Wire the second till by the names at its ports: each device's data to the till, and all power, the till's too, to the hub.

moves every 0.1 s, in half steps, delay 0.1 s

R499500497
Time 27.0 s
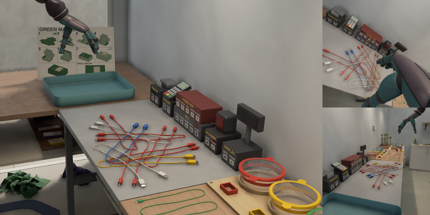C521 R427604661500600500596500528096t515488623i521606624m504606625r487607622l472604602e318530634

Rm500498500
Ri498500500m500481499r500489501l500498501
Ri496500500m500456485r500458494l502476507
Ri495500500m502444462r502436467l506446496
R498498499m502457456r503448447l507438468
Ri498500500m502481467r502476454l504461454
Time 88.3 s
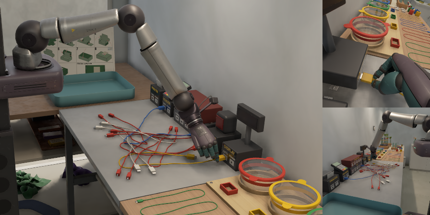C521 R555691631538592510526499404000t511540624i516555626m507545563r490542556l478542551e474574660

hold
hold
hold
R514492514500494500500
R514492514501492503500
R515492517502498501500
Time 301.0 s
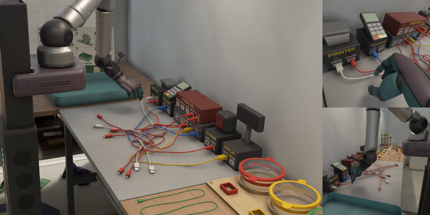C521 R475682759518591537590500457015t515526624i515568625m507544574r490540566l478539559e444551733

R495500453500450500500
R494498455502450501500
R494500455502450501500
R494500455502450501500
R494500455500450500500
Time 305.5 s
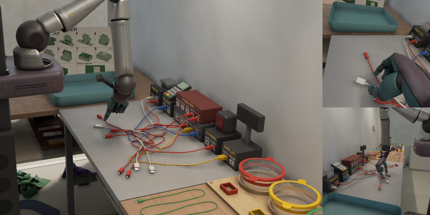C521 R448683702459591507515500599015t515526624i515568625m507544574r490540566l478539559e459554692

hold
hold
hold
hold
hold
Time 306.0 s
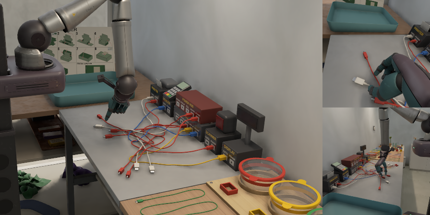C521 R450683703459591506515500599015t515526624i515568625m507544574r490540566l478539559e460554692

hold
R487512501
R473526503
R462542505
R462548505
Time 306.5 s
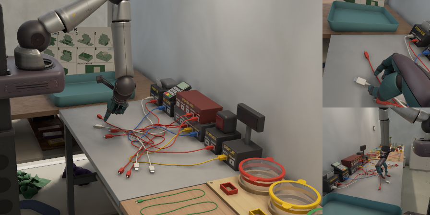C521 R448685703458591506515500599015t515526624i515568625m507544574r490540566l478539559e460555693

R469548503
R480540501
R490526498
hold
hold
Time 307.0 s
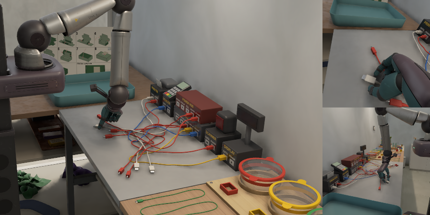C521 R442694704458591506515500599015t515526624i515568625m507544574r490540566l478539559e463564694

hold
Rt499505500i500495500
hold
Ri500495500
Rt499505500i500495500
Rt499505500i500495500
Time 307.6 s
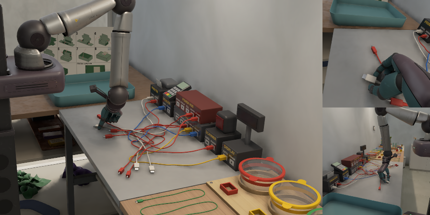C521 R442694704459591506515500599010t516529625i515564625m507544574r490540566l478539559e464564694

Rt499505500i500495500
Rt499502499i500499499
Rt500507498i501495498
Rt500511497i502491497m500500497r500500497l501501498
Rt500513496i502489497
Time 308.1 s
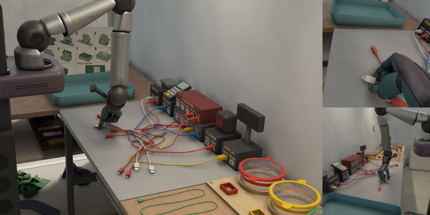C521 R442694704458591506515500599007t516530625i516560625m507544574r490540566l478539559e464564694

Rm500500497r500500497l501501497
Rm500500497r500500497
Rt500511497m500500497l500500498
Rm500500497r500500497l500500498
Rt500510498i501490497m500500497r500500497l500500498
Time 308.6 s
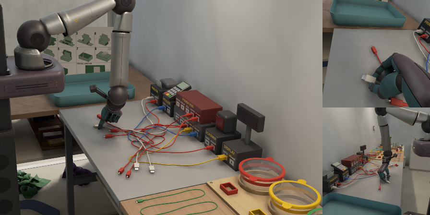C521 R442695704459591506515500599005t516532624i516560625m507544569r490541562l479540556e464564694

Rt500509498i501491497m500500497l500501498
Rt500508498i501492498m500500497r500501497l500501498
R498492499t501512496i502488496m500500497l500501498
R498476499t501516494i503484494l500501498
R503458499500506500500t501515495i502485494m500501498r500501499
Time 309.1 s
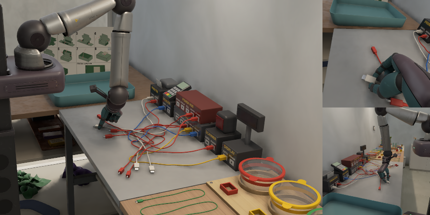C521 R442694704459591506515500599005t516532625i516560626m507544565r490541558l478541553e464564694

R510442497500514500500t500509498i501490497
R520438497500524500500t500508498i501493498r499501499
R529442496502536501500
R536450497502542501500
R540454496500548500500t501508498
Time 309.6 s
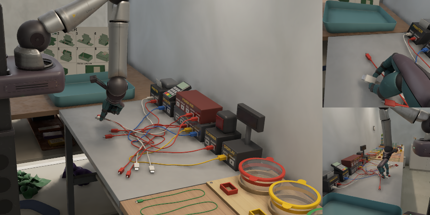C521 R445684704460591511527500596006t515532624i516560626m507545563r490542556l478542551e460553691

R542456497500548500500
R540456496500548500500
R540458496500548500500
R540458496500550500500
R537458497500550500500e471458493
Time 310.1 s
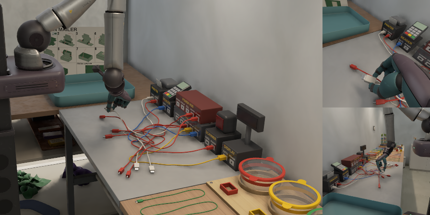C521 R454674705466591525558500581006t516532624i516560626m507545563r489542556l478542551e457544685

R537460497500550500500
R539464498500548500500
R539472498500548500500
R539478498500548500500
R537486497500548500500
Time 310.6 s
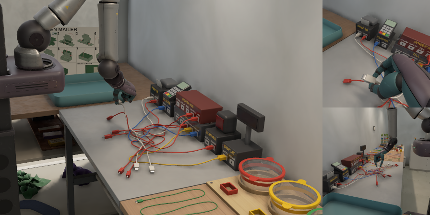C521 R463667705476590535583500556006t516532624i516560626m507545563r489542556l478542551e451535683

R537492497500550500500
R537496497499550497500
R537498499499550497500
R537500499500548500500
R537504499500548500500
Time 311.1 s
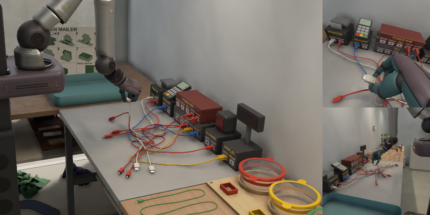C521 R472665705490591541597500523006t516532624i516560626m507545563r489542556l478542551e447533687

R539508498500548500500e479510548
R537514499498550499500e478516556
R539518500498550499500t501508498e480522559
R539522500500550500500t502510497i501490497r500501500e482526557
R539526500500550500500t501508498i500492498e481530559
